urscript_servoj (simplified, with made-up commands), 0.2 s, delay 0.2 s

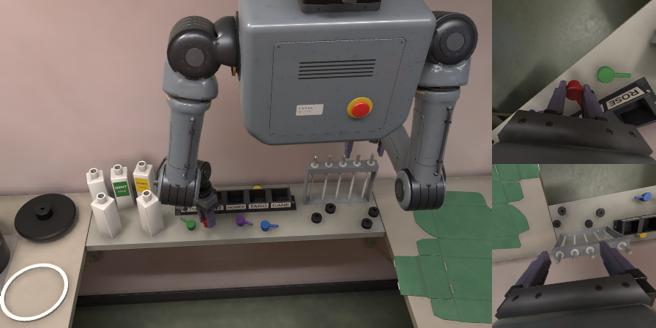R joints -24 0 0 117 0 -93 0, 290 -248 283, 0 0 -100, 0 100 0, 94. L joints -13 10 -4 70 -31 -59 -20, 235 253 61, -13 -10 -99, 78 61 -16, 31. Torso joints 764. Base. Camera -805 222 1336, 71 -7 -70, -8 -100 1
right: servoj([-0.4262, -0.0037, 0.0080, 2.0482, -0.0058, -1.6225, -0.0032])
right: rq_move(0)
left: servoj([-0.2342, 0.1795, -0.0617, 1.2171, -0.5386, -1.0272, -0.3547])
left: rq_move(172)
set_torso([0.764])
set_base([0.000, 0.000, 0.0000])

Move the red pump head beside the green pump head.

right: servoj([-0.4273, -0.0051, 0.0106, 2.0497, -0.0062, -1.6231, -0.0058])
left: servoj([-0.0993, 0.3203, -0.3480, 1.0592, -0.6374, -0.8618, -0.7045])
left: rq_move(254)
set_base([0.000, 0.000, -0.0003])
